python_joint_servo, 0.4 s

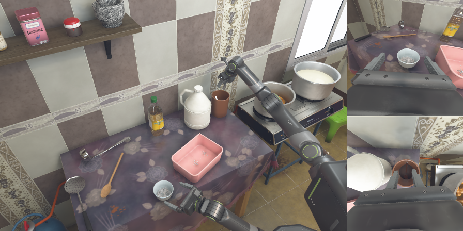R joints 49 89 46 49 -101 15, 398 -823 235, 22 -36 -91, -86 -51 0, 37. L joints 56 -20 66 12 -48 -16, 741 -163 113, 75 -61 -27, -63 -78 0, 110. Torso joints 488. Camera 755 477 1165, -3 -75 -67, -100 7 -3
right.servo_j([0.855, 1.552, 0.811, 0.849, -1.763, 0.268])
right.gripper.move(0.037)
left.servo_j([0.985, -0.348, 1.154, 0.213, -0.835, -0.287])
left.gripper.move(0.110)
torso.move(0.488)

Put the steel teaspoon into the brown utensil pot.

right.servo_j([0.850, 1.555, 0.821, 0.851, -1.761, 0.273])
right.gripper.move(0.070)
left.servo_j([0.984, -0.345, 1.163, 0.217, -0.842, -0.289])
